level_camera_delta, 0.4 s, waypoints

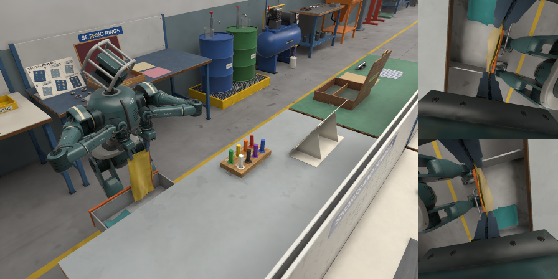R -443 895 1227, 7 99 9, 72 1 -69, 3. L -370 897 1304, -10 99 -10, -72 0 69, 3. Base. Camera 1889, -2 54 84, 100 3 0

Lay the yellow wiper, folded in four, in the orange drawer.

R561624433500500500498 L562625434499500499498 B500500500
